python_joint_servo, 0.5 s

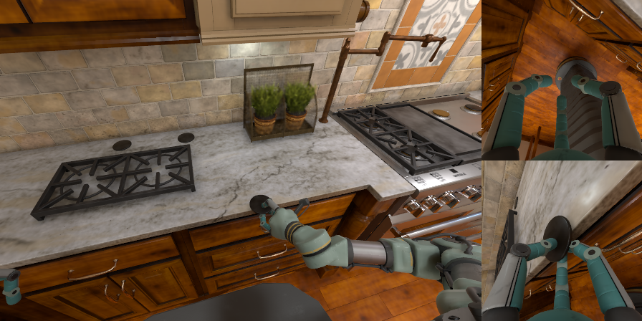R joints 25 54 -67 129 5 -70 -85, 473 -203 2, 85 19 -50, -49 -11 -87, 6, tips 0 -17 147, 6 4 147, -6 5 147. L joints 112 86 -111 137 -124 109 -15, 297 386 139, 1 0 -100, 86 -50 0, 36, tips 0 26 147, 22 -13 146, -22 -13 146. Torso joints 458. Base. Head -14 41. Camera 106 -20 587, 73 -19 -66, -25 -97 0
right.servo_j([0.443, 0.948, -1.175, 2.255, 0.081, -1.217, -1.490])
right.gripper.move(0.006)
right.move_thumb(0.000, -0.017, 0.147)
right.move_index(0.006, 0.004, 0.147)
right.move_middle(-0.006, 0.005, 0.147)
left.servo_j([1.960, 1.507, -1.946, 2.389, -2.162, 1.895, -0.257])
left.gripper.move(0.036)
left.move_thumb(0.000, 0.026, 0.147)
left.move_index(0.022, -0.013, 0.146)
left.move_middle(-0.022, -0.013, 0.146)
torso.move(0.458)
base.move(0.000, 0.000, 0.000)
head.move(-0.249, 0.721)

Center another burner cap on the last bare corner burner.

right.servo_j([0.521, 0.988, -1.132, 2.402, 0.281, -1.364, -1.510])
right.gripper.move(0.000)
right.move_thumb(0.000, -0.010, 0.144)
right.move_index(-0.003, -0.002, 0.142)
right.move_middle(0.002, -0.001, 0.142)
left.move_index(0.022, -0.013, 0.147)
